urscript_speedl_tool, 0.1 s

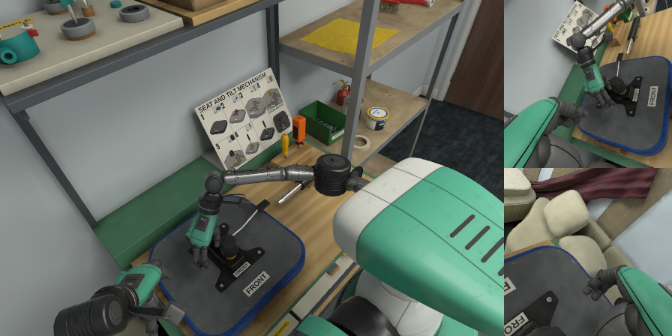R -183 830 515, 2 100 0, -44 1 -90, 55, tips 14 16 124, 23 86 125, 7 86 125, -10 40 66, -22 39 59. L -225 610 271, 0 100 1, -2 1 -100, 96, tips 15 12 123, 21 -106 124, 4 -106 125, -13 -107 122, -28 -104 102. Base. Camera 1027, -5 69 72, 100 8 0

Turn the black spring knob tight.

speedl(in_tool([0.057, -0.102, 0.005, -0.03, -0.02, -0.07]), a=5) # right
rq_move(87) # right
set_thumb([-0.002, -0.014, -0.003]) # right
set_index([0.000, 0.000, 0.000]) # right
set_middle([0.000, 0.000, 0.000]) # right
set_ring([0.000, 0.000, 0.000]) # right
set_little([0.000, 0.000, 0.000]) # right
speedl(in_tool([0.000, 0.000, 0.000, 0.00, 0.00, 0.00]), a=5) # left
rq_move(0) # left
set_thumb([0.000, 0.000, 0.000]) # left
set_index([0.000, 0.000, 0.000]) # left
set_middle([0.000, 0.000, 0.000]) # left
set_ring([0.000, 0.000, 0.000]) # left
set_little([0.000, 0.000, 0.000]) # left
set_base([0.000, 0.000, 0.00])
